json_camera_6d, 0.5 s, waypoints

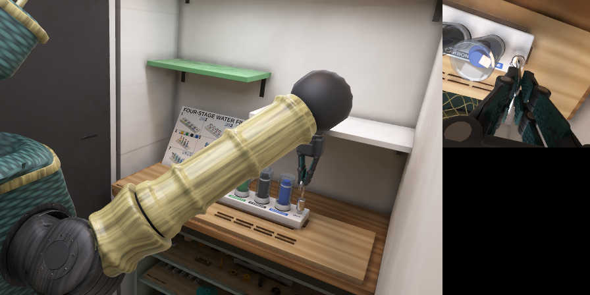R 282 104 1201, -11 96 26, 88 22 -43, 8. Base. Camera 1479, 9 -94 -33
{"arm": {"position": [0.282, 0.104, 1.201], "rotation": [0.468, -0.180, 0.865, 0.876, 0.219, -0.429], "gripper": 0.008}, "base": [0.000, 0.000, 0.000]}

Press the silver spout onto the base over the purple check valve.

{"arm": {"position": [0.281, 0.102, 1.201], "rotation": [0.468, -0.181, 0.865, 0.877, 0.218, -0.429], "gripper": 0.000}, "base": [0.000, 0.000, 0.000]}
